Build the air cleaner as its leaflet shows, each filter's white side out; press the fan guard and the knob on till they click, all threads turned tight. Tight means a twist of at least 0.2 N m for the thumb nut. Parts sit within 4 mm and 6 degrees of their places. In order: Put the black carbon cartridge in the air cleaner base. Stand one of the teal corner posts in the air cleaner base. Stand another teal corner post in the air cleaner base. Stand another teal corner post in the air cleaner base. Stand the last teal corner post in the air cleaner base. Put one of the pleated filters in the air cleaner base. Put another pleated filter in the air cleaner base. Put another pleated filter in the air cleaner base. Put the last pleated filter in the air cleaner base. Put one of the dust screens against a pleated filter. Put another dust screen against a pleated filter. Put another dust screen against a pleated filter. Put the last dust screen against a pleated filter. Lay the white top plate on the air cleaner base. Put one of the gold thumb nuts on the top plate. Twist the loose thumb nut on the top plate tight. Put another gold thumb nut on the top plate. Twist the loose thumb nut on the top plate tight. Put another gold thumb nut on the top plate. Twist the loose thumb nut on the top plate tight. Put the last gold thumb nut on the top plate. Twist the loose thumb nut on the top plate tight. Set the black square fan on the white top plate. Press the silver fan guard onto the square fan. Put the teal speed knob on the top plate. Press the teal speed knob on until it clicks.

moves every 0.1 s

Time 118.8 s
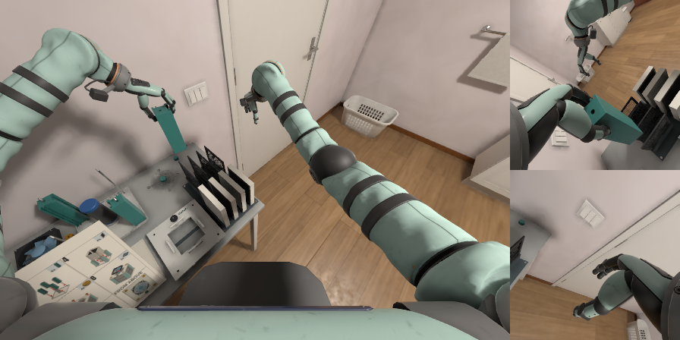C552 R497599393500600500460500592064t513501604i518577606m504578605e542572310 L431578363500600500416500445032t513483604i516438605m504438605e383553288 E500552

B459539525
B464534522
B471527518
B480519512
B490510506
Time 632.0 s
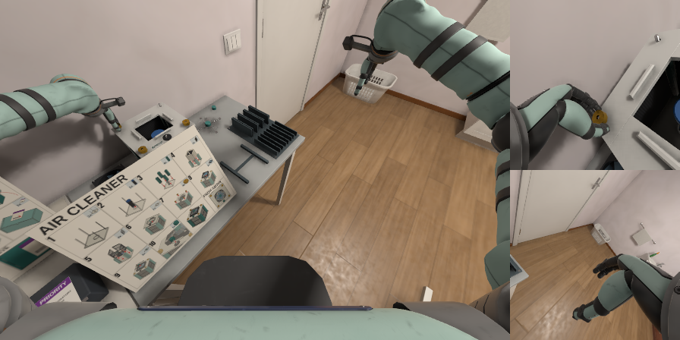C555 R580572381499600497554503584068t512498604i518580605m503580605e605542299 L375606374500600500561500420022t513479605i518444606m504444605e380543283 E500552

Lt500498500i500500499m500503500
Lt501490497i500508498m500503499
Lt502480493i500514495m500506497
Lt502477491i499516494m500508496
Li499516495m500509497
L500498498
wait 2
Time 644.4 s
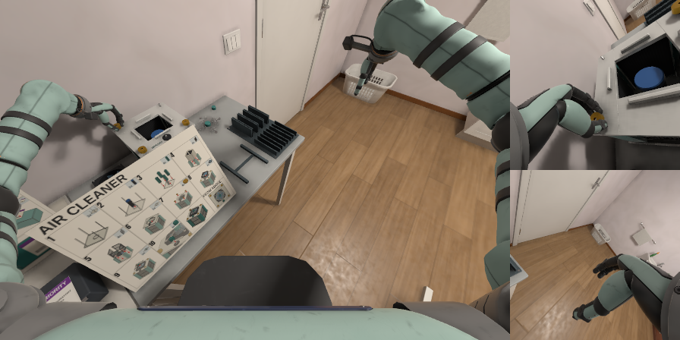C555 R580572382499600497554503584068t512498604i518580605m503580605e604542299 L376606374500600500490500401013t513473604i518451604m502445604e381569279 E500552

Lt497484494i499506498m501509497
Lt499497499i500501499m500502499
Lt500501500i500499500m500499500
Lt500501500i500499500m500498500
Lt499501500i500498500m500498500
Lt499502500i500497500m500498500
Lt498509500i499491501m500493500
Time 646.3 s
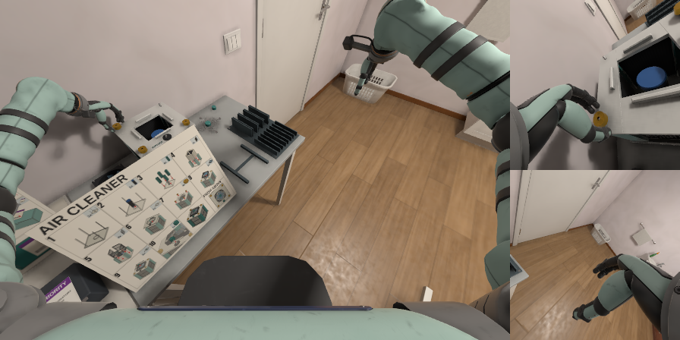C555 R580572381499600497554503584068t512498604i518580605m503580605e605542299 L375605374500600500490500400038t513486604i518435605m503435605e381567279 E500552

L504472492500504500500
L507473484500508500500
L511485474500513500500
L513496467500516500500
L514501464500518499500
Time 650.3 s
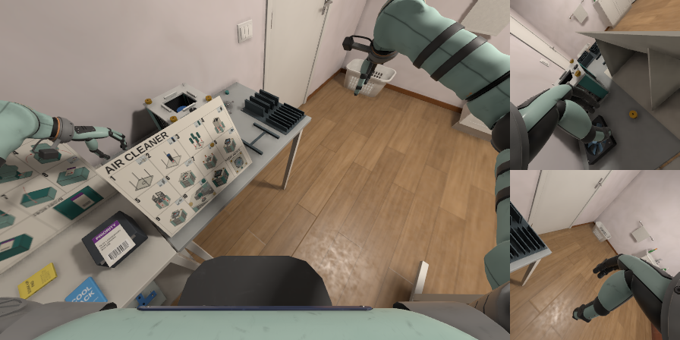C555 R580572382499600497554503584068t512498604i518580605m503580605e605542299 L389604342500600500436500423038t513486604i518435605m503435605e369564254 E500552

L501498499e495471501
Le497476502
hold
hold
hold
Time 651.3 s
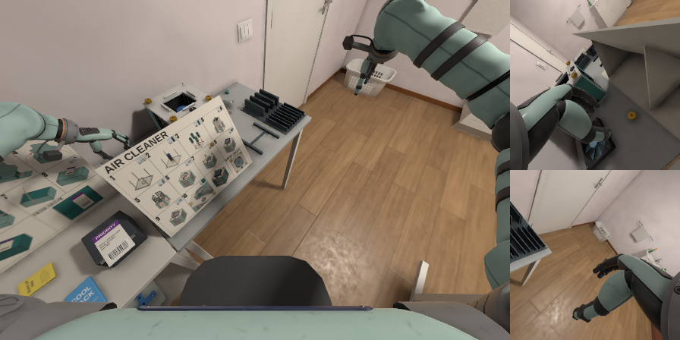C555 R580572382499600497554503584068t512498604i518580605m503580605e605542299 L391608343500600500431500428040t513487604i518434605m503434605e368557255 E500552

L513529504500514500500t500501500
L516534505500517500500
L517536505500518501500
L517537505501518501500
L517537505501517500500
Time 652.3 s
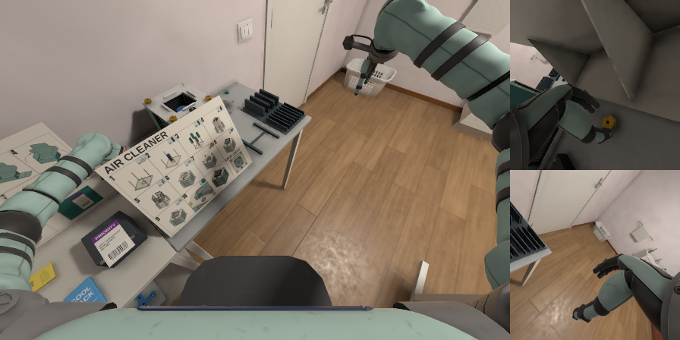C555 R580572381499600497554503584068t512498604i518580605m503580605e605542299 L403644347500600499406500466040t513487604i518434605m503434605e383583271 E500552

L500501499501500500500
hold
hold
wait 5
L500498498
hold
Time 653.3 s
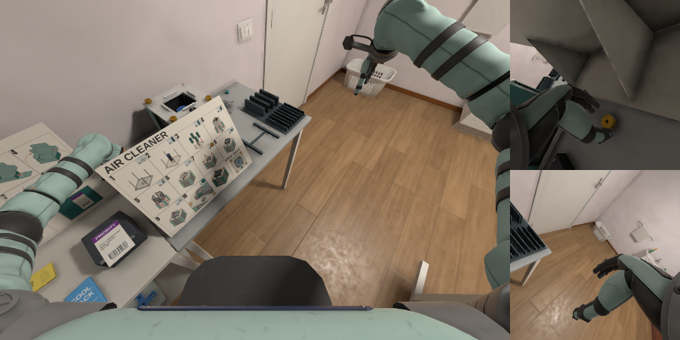C555 R580572381499600497554503584068t512498604i518580605m503580605e605542299 L403644347500600500406500466040t513487604i518434605m503434605e383583271 E500552

L500498499
hold
hold
L501501499
L501505499
L500510499
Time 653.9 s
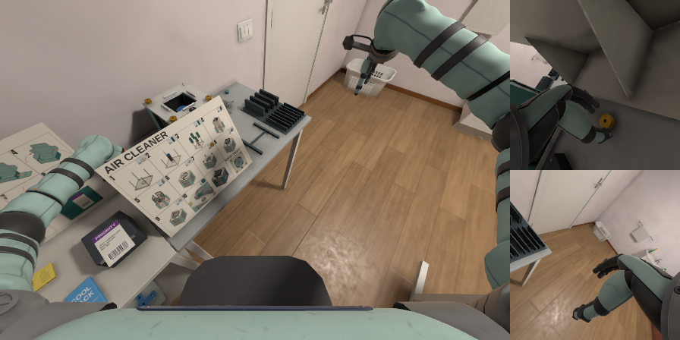C555 R580572381499600497554503584068t512498604i518580605m503580605e605542299 L402646347500600500406500466040t513487604i518434605m503434605e384584272 E500552

L500512499
L500510499
L500506499
L500502499
hold
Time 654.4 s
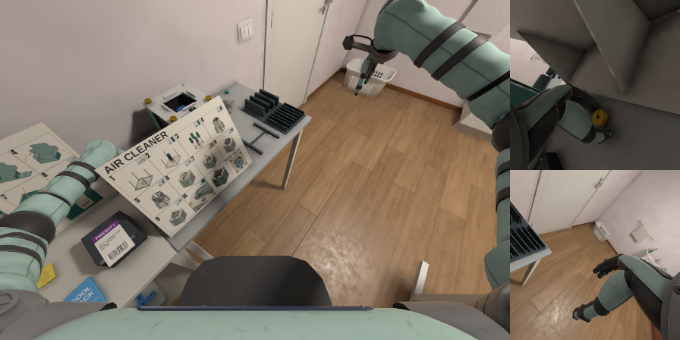C555 R580572381499600497554503584068t512498604i518580605m503580605e605542299 L402651347500600500406500465040t513487604i518434605m503434605e386586273 E500552

hold
Lt500497500i500502500m500502500
Lt500495500i500505500m500504500
Lm500504500
Lt500496500i500504500m500504500
Lt500496500i500504500m500504500
Li500504500m500504500
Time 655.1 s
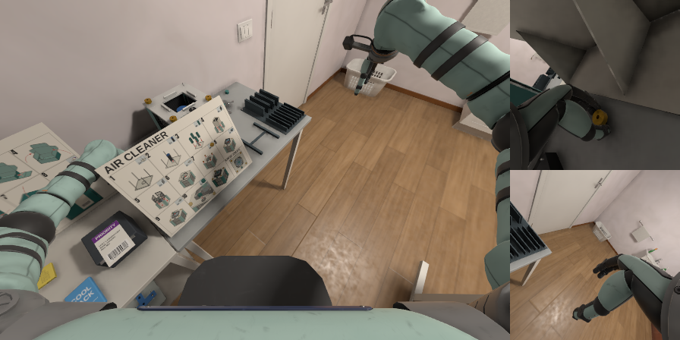C555 R580572381499600497554503584068t512498604i518580605m503580605e605542299 L402651347500600500406500466030t513482604i518440605m503439605e386586273 E500552

Lt500496500i500504500m500504500
Lt500496500i500504500m500504500
Lt500496500i500504500m500504500
Lt500501500i500499500m500504500
Lm500504500
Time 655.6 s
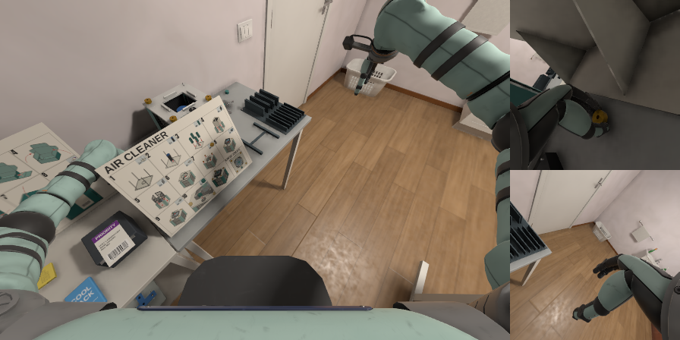C555 R580572381499600497554503584068t512498604i518580605m503580605e605542299 L402651347500600500406500466021t513478605i518444605m503445605e386586273 E500552

Lt500496499i499502500m501500500
Lt500489498i499507499m501501500
Lm500501499
Lt500492498i500505499
Lt501491498i500506499m500503499
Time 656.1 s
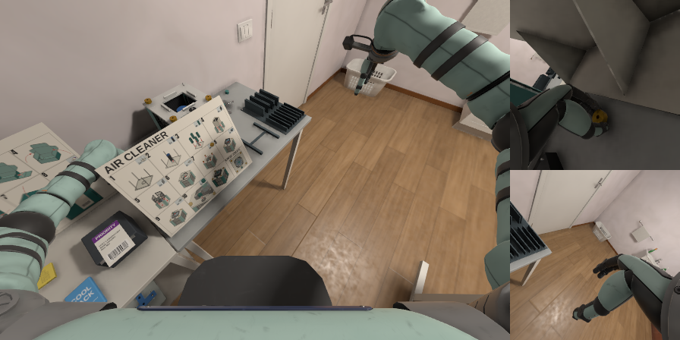C555 R580572381499600497554503584068t512498604i518580605m503580605e605542299 L402651347500600500406500466019t513477604i518445605m503446605e386586273 E500552

Lt501489497i500507498m500503499
hold
Lt501488497i499509497m500505498
Lt501487497
hold
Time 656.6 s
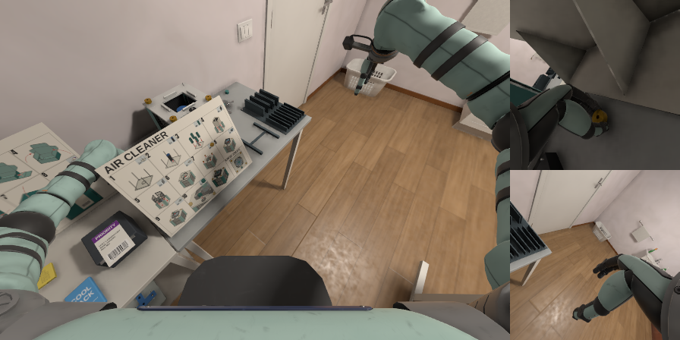C555 R580572381499600497554503584068t512498604i518580605m503580605e605542299 L402651347500600500406500466018t513477604i518445605m503446605e386586273 E500552

L501498499
Lt502486496
L501497499
L500492499t502485496i500510498
L500486499500499500500t501485496i500510497
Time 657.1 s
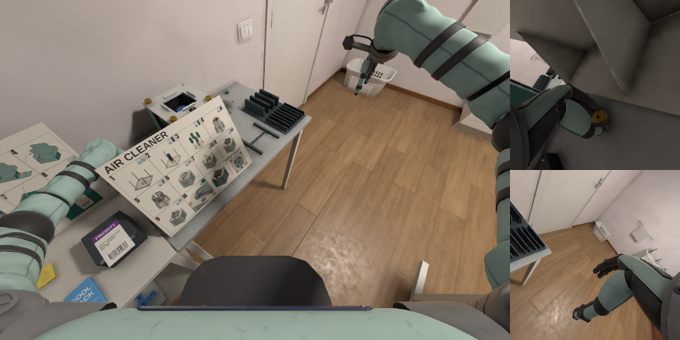C555 R580572381499600497554503584068t512498604i518580605m503580605e605542299 L402650347500600500406500466018t513477604i518445605m503446605e386586272 E500552

L498476501500497500500
L495467505500494500500
L491464509500490500500t501485495
L489464513500486500500t501484495i499511496e491479502
L487465516500483500500m501505498
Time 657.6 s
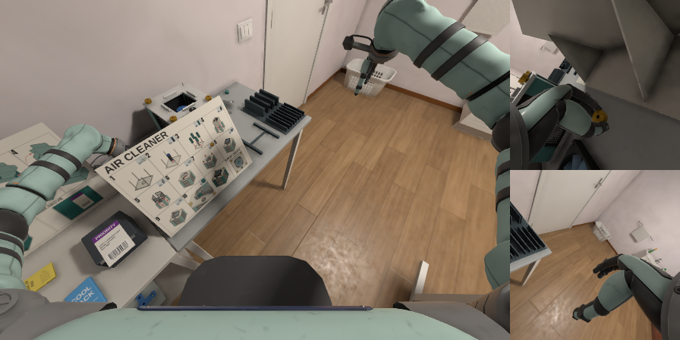C555 R580572382499600497554503584068t512498604i518580605m503580605e605542299 L399634352500600500413500452018t513476604i518445605m503446605e380577271 E500552

L485466517500482500500
L485466517500481500500
L486466517500481500500t501487496i500510497m500504499
L485466517501481500500t501489497i500508498m500503499
L485467517501481500500
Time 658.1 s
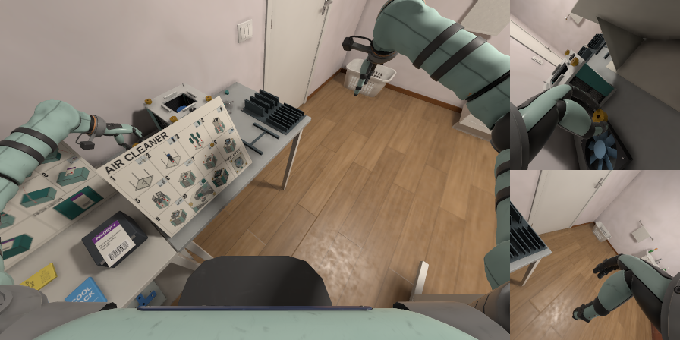C555 R580572382499600497554503584068t512498604i518580605m503580605e605542299 L391618361500600499432500426018t513477604i518445605m503446605e377567273 E500552

L486467517500482500500
L485466517500482500500
L485466517501481501500
L486467516501482501500t501487497i499510498m500504499
L487470515500483500500t501485496i499511497
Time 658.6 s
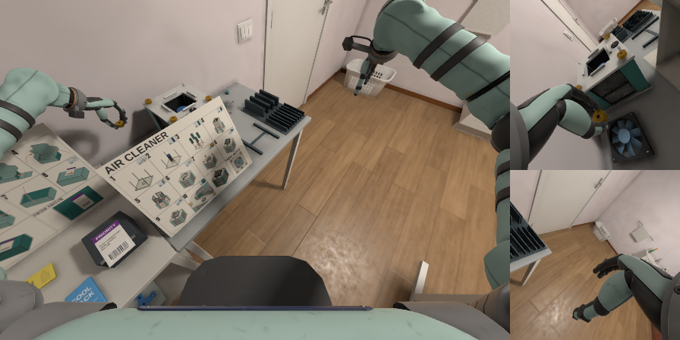C555 R580572382499600497554503584068t512498604i518580605m503580605e605542299 L382599372500600500466500406018t513477604i518445605m503446605e378558278 E500552

L489473513500485500500t502484495i499512496m500505498
L493480509501490501500
L496488504501494501500
L498494501t501486496i500510497m501503499
Lt501489497i500508498
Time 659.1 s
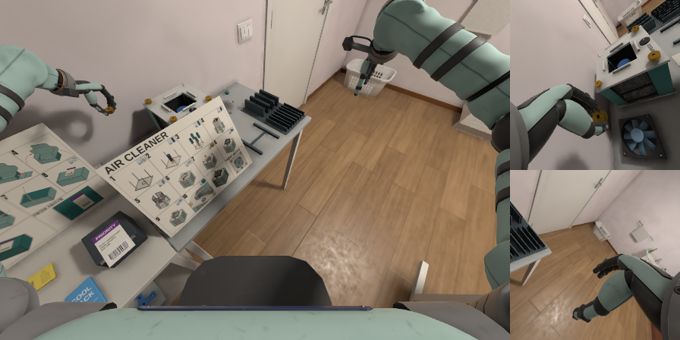C555 R580572381499600497554503584068t512498604i518580605m503580605e605542299 L377590377500600500482500402018t513476604i518445605m503447605e380554282 E500552

hold
Lm500503499
hold
B505497500
B514492500
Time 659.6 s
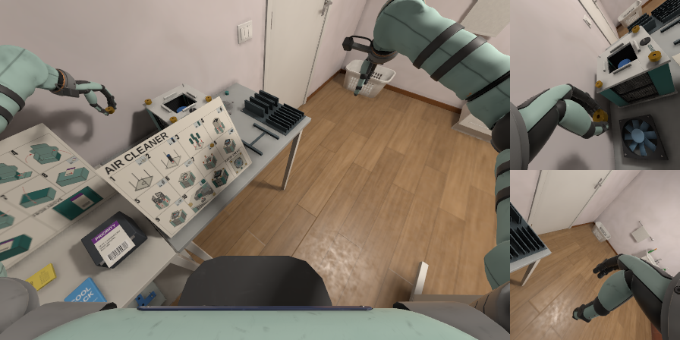C555 R580572382500600497554503584068t512498604i518580605m503580605e605542300 L378590377500600500482500402018t514477605i518445606m503447605e380554283 E500552

B523487500
B532482500
B540477500
B547474500
B552471499
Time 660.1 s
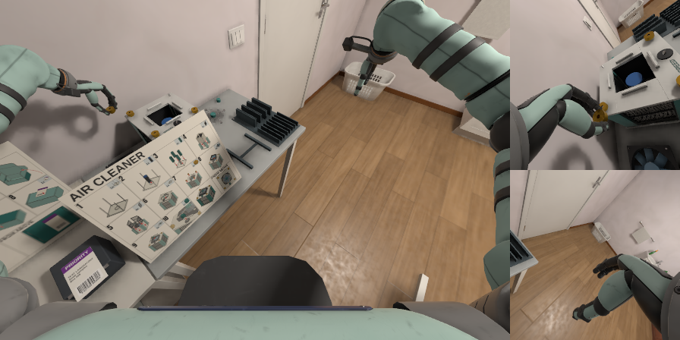C555 R580572382499600497554503584068t512498604i518580605m503580605e605542300 L378590377500600500482500402018t514477605i518445606m503447605e380554283 E500552

B555469499
L501497498 B556468500
B557468500
B555469500
B551471500
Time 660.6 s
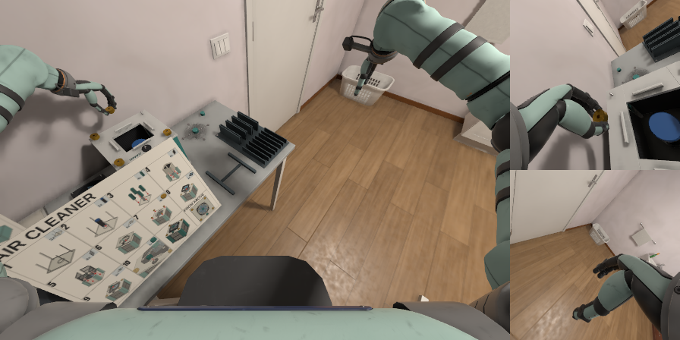C555 R580573381499600497554503584068t512498604i518580605m503580605e603542295 L377590376500600500482500402018t514477605i518445606m503447605e378554278 E500552

B545474499
B539478499
B531483500
B521488500
B511493500
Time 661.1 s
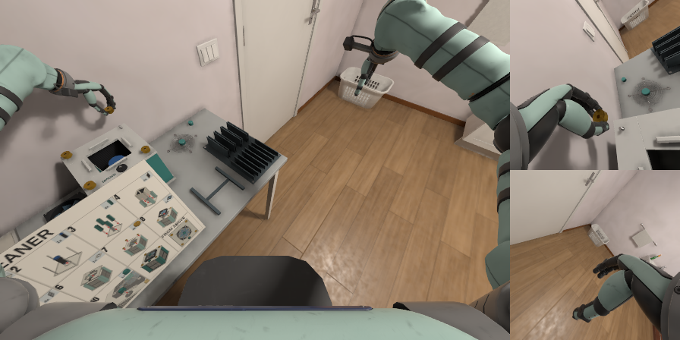C555 R580573380499600497554503584068t512498604i518580605m503580605e604542296 L377590376500600500482500402018t514477605i518445606m503447605e378553278 E500552

hold
hold
hold
hold
hold
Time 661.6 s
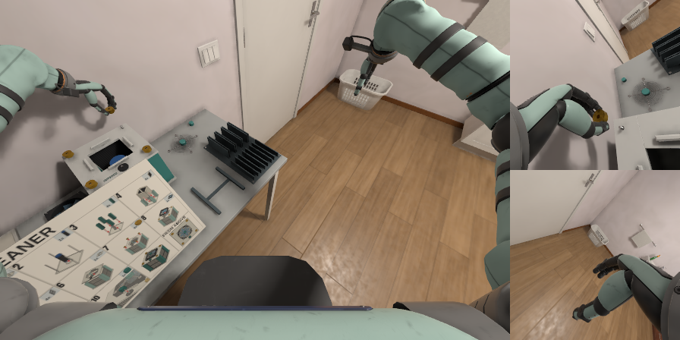C555 R580572382499600497554503584068t512498604i518580605m503580605e605542300 L378590377500600500482500402018t514477605i518445606m503447605e380554282 E500552

hold
hold
hold
hold
hold
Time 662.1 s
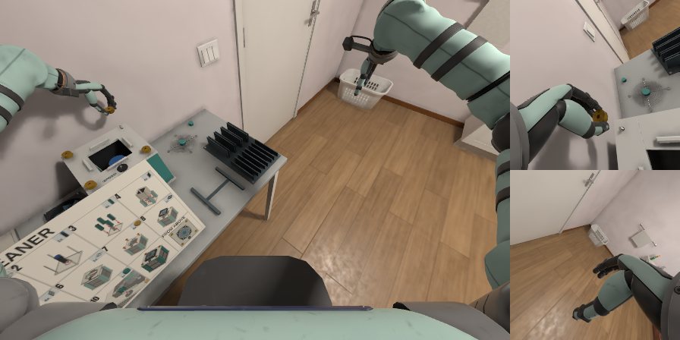C555 R580572381499600497554503584068t512498604i518580605m503580605e605542299 L377590377500600500482500402018t514477605i518445606m503447605e380554282 E500552

L501505498
L501511497
L501517495500499500500
L501520495
L500515496
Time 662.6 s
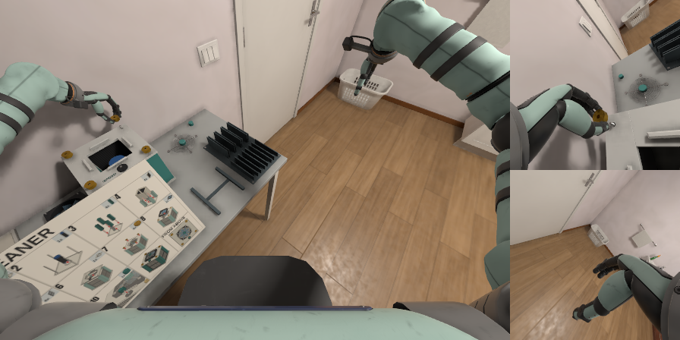C555 R580572381499600497554503584068t512498604i518580605m503580605e605542299 L378598375500600500483500401018t514477605i518445606m503447605e379557280 E500552

L500508498
hold
hold
hold
L501498498
L501498498i499509497
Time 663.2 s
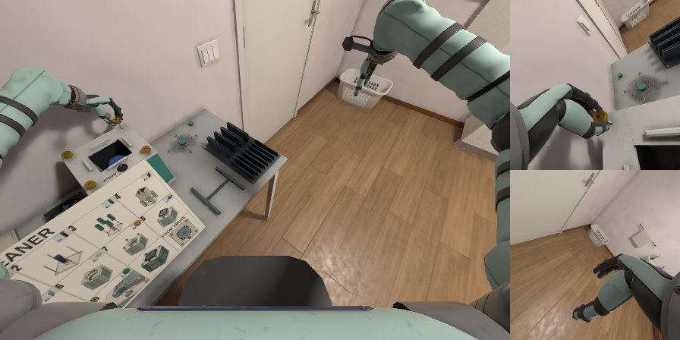C555 R580572382499600497554503584068t512498604i518580605m503580605e605542299 L377601375500600500483500401018t514477605i518445606m503447605e379558280 E500552

Lt500489497
hold
Lt499489497
hold
hold
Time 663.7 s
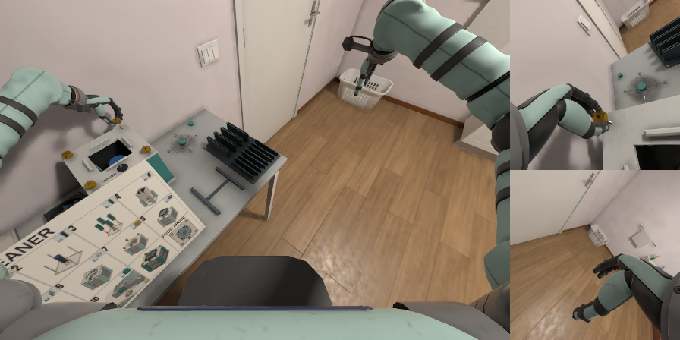C555 R580572382499600497554503584068t512498604i518580605m503580605e605542299 L377601375500600500483500401018t512477604i518445605m503447605e379558280 E500552

hold
hold
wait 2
L501499499
L501501498
L500503498
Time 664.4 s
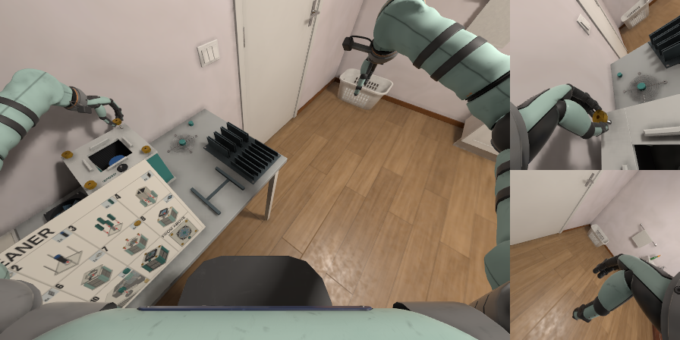C555 R580572382499600497554503584068t512498604i518580605m503580605e605542299 L377601375500600500483500401018t512477604i518445605m503447605e379559280 E500552

L500504498
L500505498
L501505498
L501504499
L501502499
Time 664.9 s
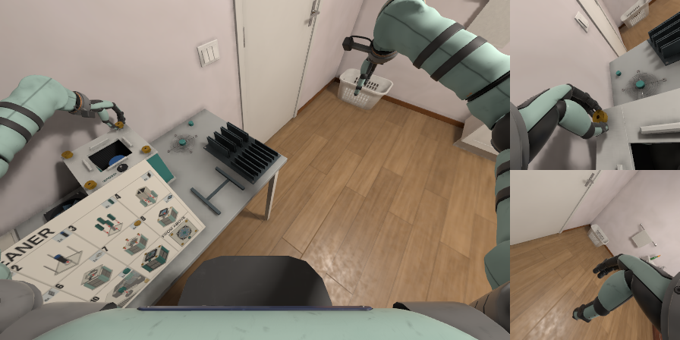C555 R580572382499600497554503584068t512498604i518580605m503580605e605542299 L377605375500600500483500401018t512477604i518445605m503447605e379560280 E500552

L501501499
hold
L501499498
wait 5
L501499499
hold
hold
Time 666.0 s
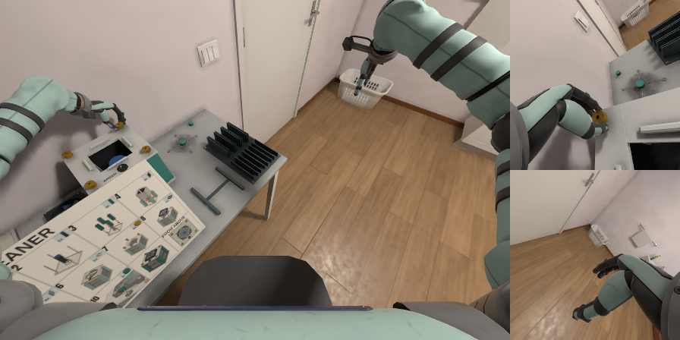C555 R580572382499600497554503584068t512498604i518580605m503580605e605542299 L377605375500600500483500401018t512477604i518446605m503447605e379561280 E500552

L501499499500514500500
L500498499500529500500
L499498499500534500500
L500498499500532501500
L502498498500520501500t501489497
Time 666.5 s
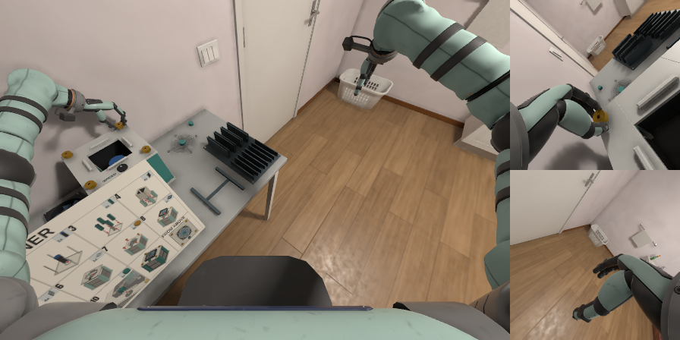C555 R580572382499600497554503584068t512498604i518580605m503580605e605542299 L377605375500600500438500422018t513477604i518446605m503447605e389560291 E500552

hold
Lt502489497
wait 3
Lt501494499i500504499m500501500
Lt500499500i500499500m500500501
Lt500501500m500499500
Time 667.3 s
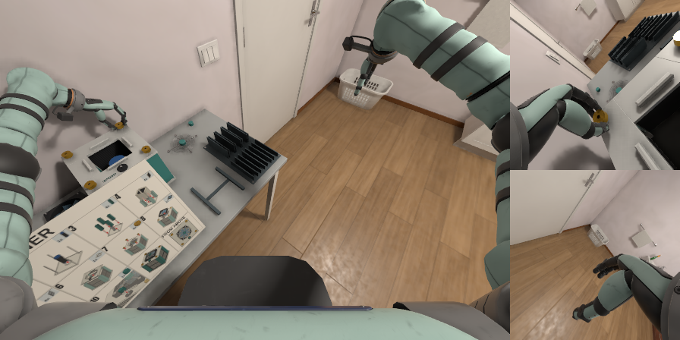C555 R580572381499600497554503584068t512498604i518580605m503580605e605542299 L377605375500600500436500423020t513478605i518444605m503447605e391559293 E500552

L501499498t500501500i500499500m500498500
Lt500502500i500498500m500497500
Lt500503500i500497500m500497500
Lt500506500i500494500m500493500
Lt500504500
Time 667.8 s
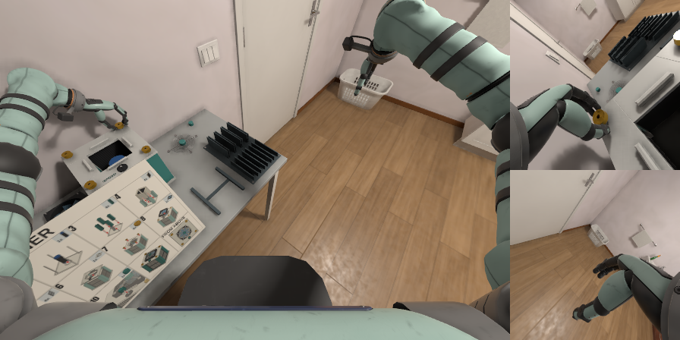C555 R580572381499600497554503584068t512498604i518580605m503580605e605542299 L377606375500600500436500423030t513482605i518439605m503441605e391559293 E500552

Li500497500m500495500
hold
hold
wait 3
L501497499500492500500
L501497499500477500500
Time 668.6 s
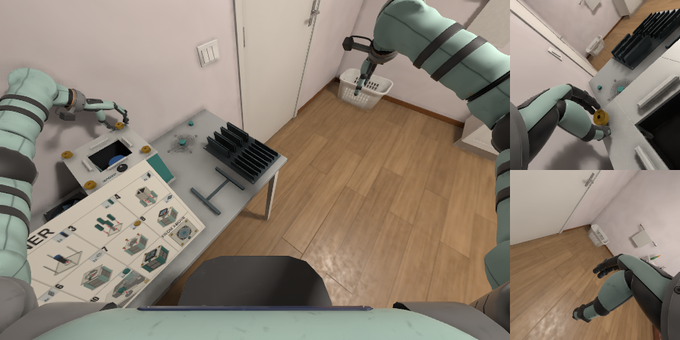C555 R580572381499600497554503584068t512498604i518580605m503580605e605542299 L377605375500600499444499417033t512484605i518437605m503437605e389560291 E500552

L501498497501465500500
L501499496501456500500
L502498498501452499500
L502498499501451499500
L502498500501450500500
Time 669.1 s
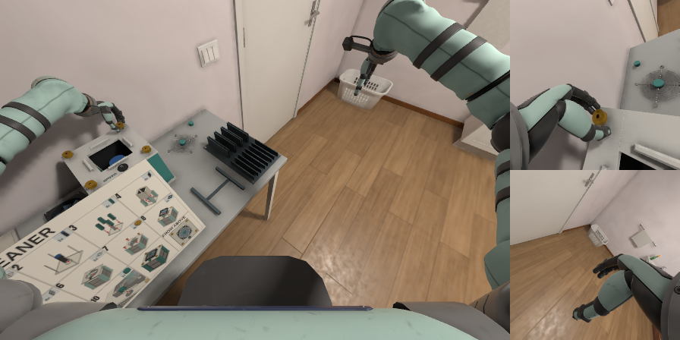C555 R580572382499600497554503584068t512498604i518580605m503580605e605542299 L377606375500600499527499404033t512484605i518437605m503437605e378558279 E500552

L502498500501450500500
L501498500500449500500
L500497499500449500500e524500530
L500497499500450501500
L501498499499450501500
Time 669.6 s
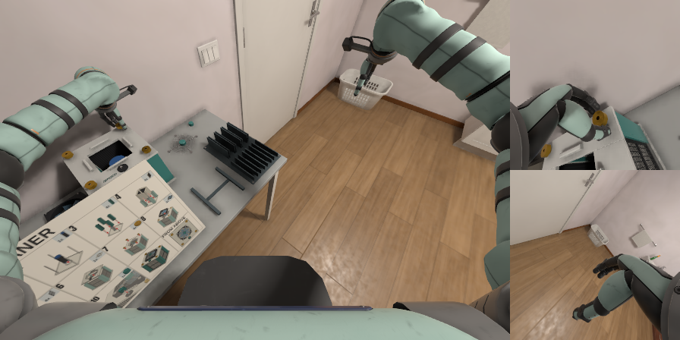C555 R580572382499600497554503584068t512498604i518580605m503580605e605542299 L377606376501600501594499466034t512484605i518437605m503437605e387558290 E500552

L502498498499452501500
L502498498499457501500
L502498498499468501500
L502498497499484500500
hold
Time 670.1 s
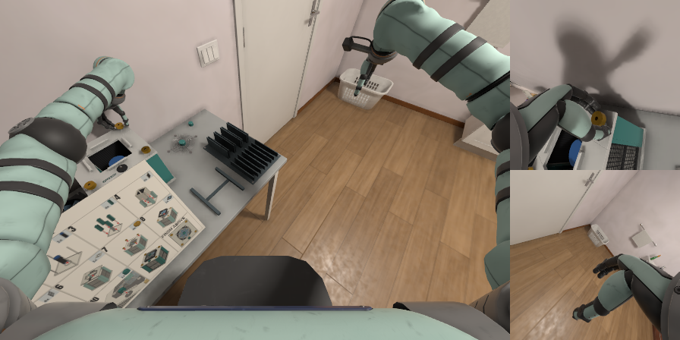C555 R580573381499600497554503584068t512498604i518580605m503580605e605542298 L377606376500600501598500522034t512484605i518437605m503437605e408556305 E500552

hold
hold
hold
hold
L502499496
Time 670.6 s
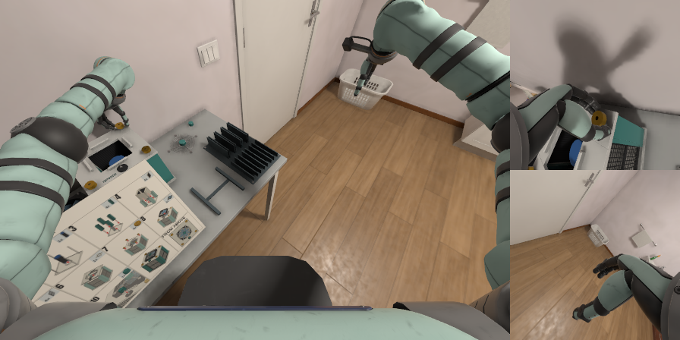C555 R580573381499600497554503584068t512498604i518580605m503580605e605542299 L377606376500600500597500522034t512484605i518437605m503437605e409556306 E500552

hold
hold
L501498497
hold
Lt500496500i500502500m500502500
Lt500494500i500505500m500505500
